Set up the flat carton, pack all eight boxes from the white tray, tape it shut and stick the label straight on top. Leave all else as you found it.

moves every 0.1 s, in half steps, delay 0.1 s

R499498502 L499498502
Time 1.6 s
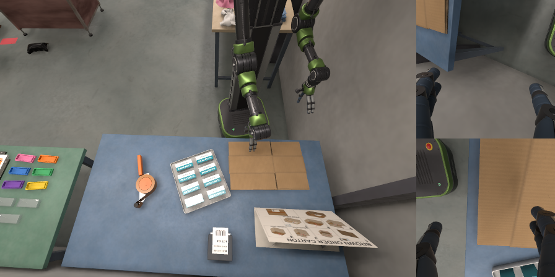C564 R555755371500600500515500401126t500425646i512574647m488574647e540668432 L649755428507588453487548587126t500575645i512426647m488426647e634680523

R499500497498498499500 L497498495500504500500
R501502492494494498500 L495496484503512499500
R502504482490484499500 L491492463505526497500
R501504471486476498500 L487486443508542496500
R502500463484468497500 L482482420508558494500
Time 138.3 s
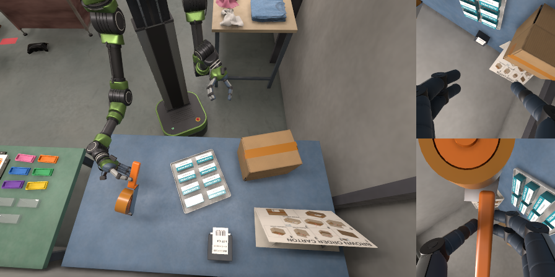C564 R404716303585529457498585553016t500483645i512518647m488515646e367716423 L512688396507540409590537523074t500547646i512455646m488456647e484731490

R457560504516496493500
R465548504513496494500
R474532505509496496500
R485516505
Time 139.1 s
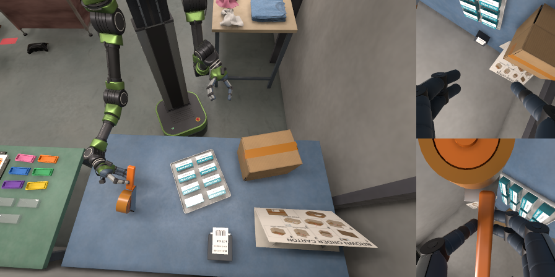C564 R397727303588529462500579562016t500483645i512518647m488515646e364714420 L512688396507540409590537523074t500547646i512455646m488456647e484731490

R502506504
R502516504
R503526507498498503500
R507534511494494510500
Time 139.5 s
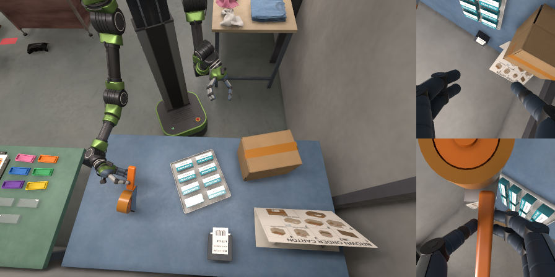C564 R397730303588530463500579562016t500483645i512518647m488515646e364713420 L512688396507540409590537523074t500547646i512455646m488456647e484731490

R511536516489488517500
R518534525486480527500
R522530530482474533500
R523530535479470541500
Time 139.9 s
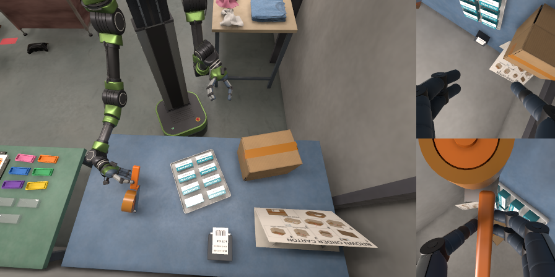C564 R399737307587539469483581556016t500483645i512518647m488515646e363711417 L512688396507540409590537523074t500547646i512455646m488456647e484731490

R521532539478468543500
R518534539477468545500
R514534539477468545500
R508536536477468545500
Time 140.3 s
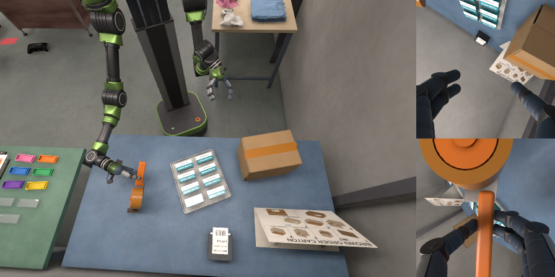C564 R402744313579558478453579539016t500483645i512518647m488515646e364710416 L512688396507540409590537523074t500547646i512455646m488456647e484731490

R504538535480466544500
R501540533480466544500
R496540533478466543500
R492542532477468545500
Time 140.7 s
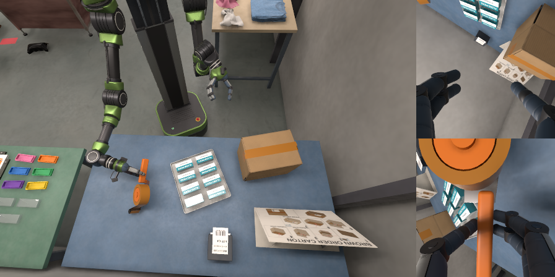C564 R402752319565575485428567518016t500483645i512517646m488515646e366710415 L512688396507540409590537523074t500547646i512455646m488456647e484731490

R488544530477468545500
R485544528480468544500
R481542526480468544500
R476542523480468544500
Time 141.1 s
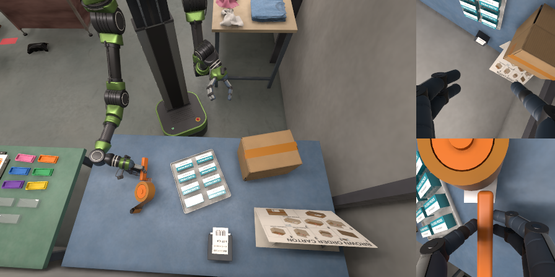C564 R399761323546588485411546495016t500483645i512517646m488515646e368711416 L512688396507540409590537523074t500547646i512455646m488456647e484731490

R473540521478468543500
R471538517479468541500
R470534514480470540500
R472528511485474535500
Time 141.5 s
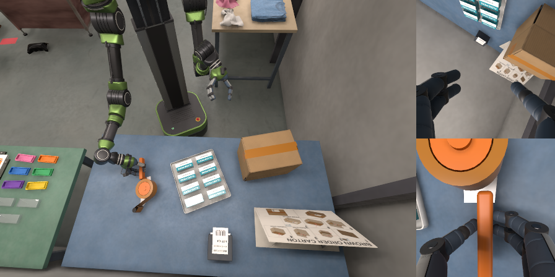C564 R393769326526595480406520473016t500483645i512517646m488515646e370713418 L512688396507540409590537523074t500547646i512455646m488456647e484731490

R475522510487478529500
R481514507491484523500
R486512508493488515500
R492510505497494508500t500522490i500480491
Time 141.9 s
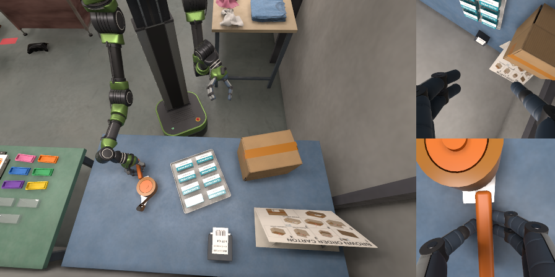C564 R390771326514596476408503462016t500482645i512516646m488515646e371714420 L512688397507540409590537523074t500547646i512455646m488456647e484731490

hold
hold
hold
R499498502497500501500
hold
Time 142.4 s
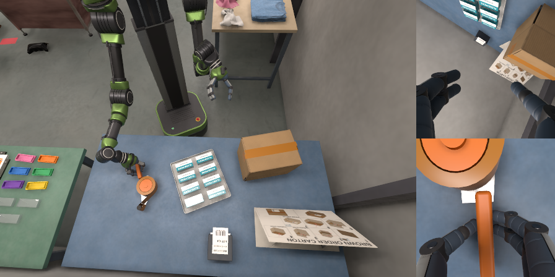C564 R390771327513596475408502460016t500483644i512516646m488515646e371714420 L512688397507540409590537523074t500547646i512455646m488456647e484731490

hold
hold
hold
R501496503497500501500
hold
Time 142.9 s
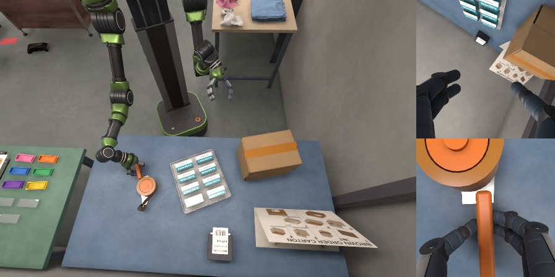C564 R389771326512596474409501460016t500483644i512516646m488516646e371715420 L512688396507540409590537523074t500547646i512455646m488456647e484731490

hold
hold
R501496503497500501500
hold
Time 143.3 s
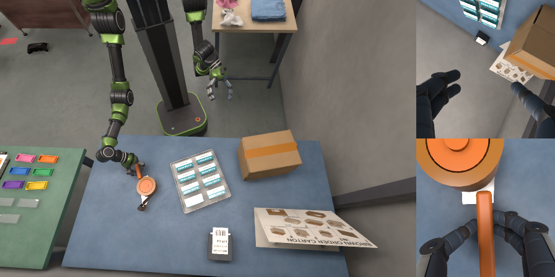C564 R389771326512596473409500459016t500483644i512516646m488516646e372715421 L512688396507540409590537523074t500547646i512455646m488456647e483731490

hold
hold
R501498503501500498500t500519492i500480491m500488496 Lt500499500i500502500m500502500
Rt500509497i500491497m500495499 Lt500495500i500505500m500505500
Rt500499500i500501500m500501500 Li500505500
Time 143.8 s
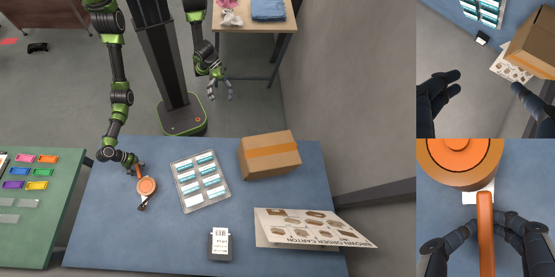C564 R389771326512596473409500459016t500483644i512517646m488516646e372715421 L512688396507540409590537523071t500545646i512457646m488457647e483731490

Rt500498500i500502500m500502500 Lt500495500i500505500m500505500
Rt500497500i500503500m500503500 Lt500499500i500501500m500501500
Rt500497500i500503500m500503500 Lt500494499i500505500m500505500
Rt500490500i500509500m500510500 Lt500499500i500501500m500501500
Rt500487501i500513500m500514500 Lt500494500i500505500m500505500
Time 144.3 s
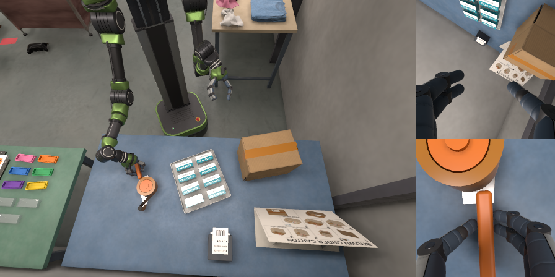C564 R389771326512596473409500459024t500479645i512521647m488520647e372715421 L512688396507540409590537523060t500539645i512462646m488462647e484731490

Lt500501500i500499500m500499500
Lt500501500i500499500m500499500
Lt500502500
Rt500499500
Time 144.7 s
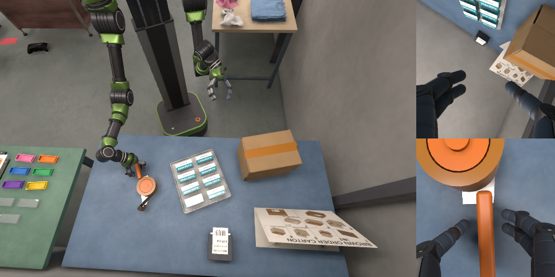C564 R389771326512595473409500459049t500467646i512533647m488533647e372715421 L512688396507540409590537523060t500539645i512462646m488462647e484731490

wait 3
R501502503503502499500
R498506503506502499500
R498498503507502500500
R498484503
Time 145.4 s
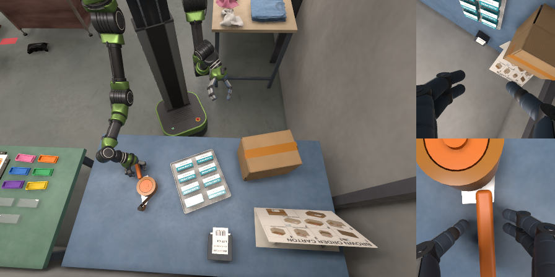C564 R389772327513596476408502460049t500466646i512533647m488533647e371714420 L512688396507540409590537523060t500539645i512462646m488462647e484731490

R501462503500500500500
R502444501497500501500 L502500501498500499500
R504434498489496507500 L504500498497500493500
R506436494482490515500 L506502494495502490500
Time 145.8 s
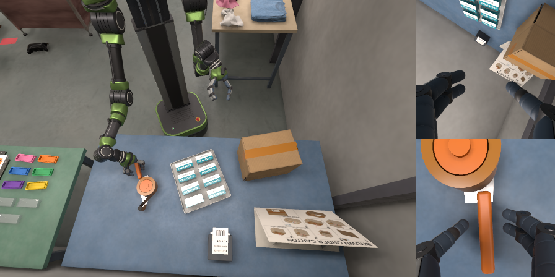C564 R389764326512596474408500460049t500466646i512533647m488533647e372715420 L512688396508539408590536523060t500539645i512462646m488462647e483731490

R509450489468484525500 L507506488492504483500
R512466484458478533500 L512508481489504477500
R513478482449474541500 L514510478485504472500
R515482483444472545500 L514510478482504468500
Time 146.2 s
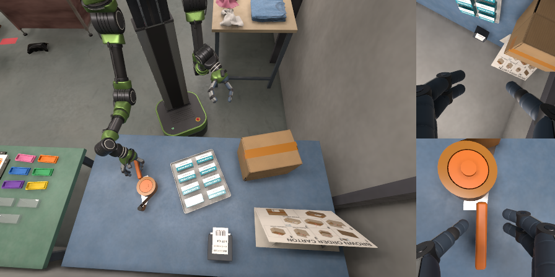C564 R391757323500589454416475452049t500466646i512533647m488533647e375719426 L514689393510533406595526519060t500539645i512462646m488462647e482733495

R516484486443472547500 L512510477482504468500
R515484488444470548500 L512510477482506468500
R517484492445470551500 L512510477483506466500
R518484494445470551500 L511510479483506466500
